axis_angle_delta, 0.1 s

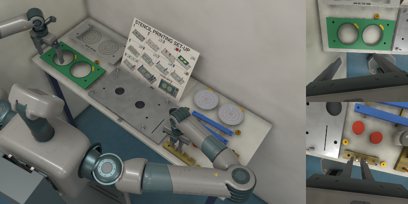R 399 -357 59, 0 0 -100, -9 -100 0, 28. L 521 439 159, 0 0 -100, 0 -100 0, 128. Base. Camera -203 -545 1339, 50 26 -83, 46 -89 0

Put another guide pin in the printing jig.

right position: 0.0 0.0 -1.6; rotation: 0.34 -0.68 -0.65 0.4
left position: 0.0 0.0 0.0
base: 0.0 0.0 0.0
